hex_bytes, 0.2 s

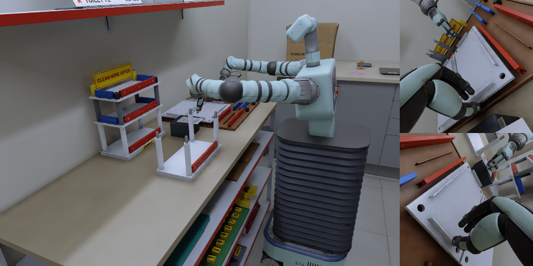R 92 535 1791, -24 97 11, -47 -1 -88, 16, tips 13 25 104, 18 53 105, 4 54 105. L -32 526 1491, -17 98 10, -24 6 -97, 14, tips 13 -26 104, 18 -52 105, 3 -54 106. Base. Camera 1507, -2 40 91, 100 5 0

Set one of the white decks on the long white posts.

80282D86280183679ACC88008008008008008008008008007B369987B7E47A99BDCE2800800800800800800800800800800800800
